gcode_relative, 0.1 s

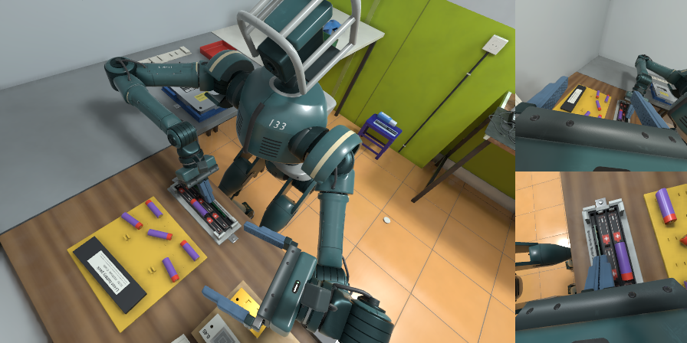R 306 14 33, 1 58 -81, 100 2 2, 0. L 452 252 305, 28 -95 -16, -96 -29 2, 110. Base. Camera 567 331 715, -52 -34 -78, -70 70 16

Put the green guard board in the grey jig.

T1 G91 G1 X0.0 Y0.0 Z4.0 A0.1 B0.2 C0.1 S14.2
